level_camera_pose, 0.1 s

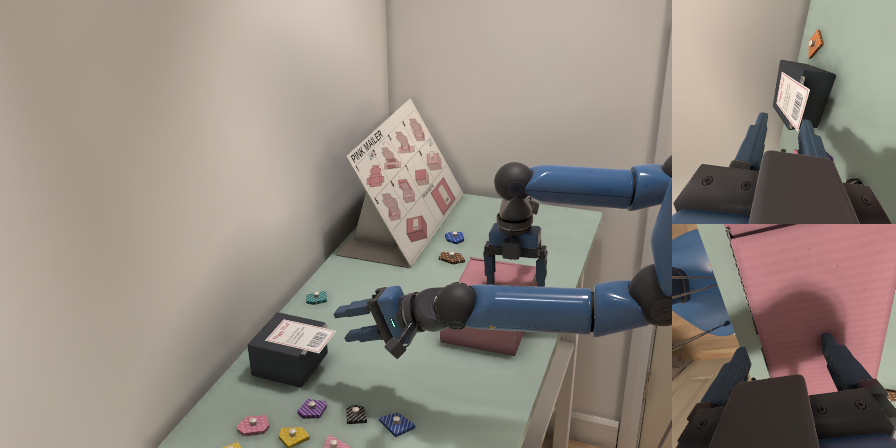R 315 877 1419, 5 100 -2, -92 5 38, 90. L -26 837 1243, -84 38 39, 34 93 -16, 40. Base. Camera 964, -3 45 89, 100 6 0
R579719605505600498408505538090 L493709561416538539534593484040 B500500500

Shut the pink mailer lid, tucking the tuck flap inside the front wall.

R579717605503600498408504538090 L494709561
